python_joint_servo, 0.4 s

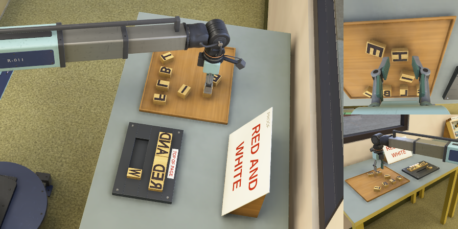R joints -20 88 164 159 0 -88 20, 788 265 59, 0 0 -100, -1 -100 0, 50. Torso joints 640. Camera 770 -988 1439, -5 62 -78, 99 15 6
arm.servo_j([-0.344, 1.540, 0.164, 0.159, 0.000, -1.535, 0.351])
arm.gripper.move(0.050)
torso.move(0.640)

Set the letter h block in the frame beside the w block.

arm.servo_j([-0.344, 1.508, 0.165, 0.160, 0.001, -1.504, 0.352])
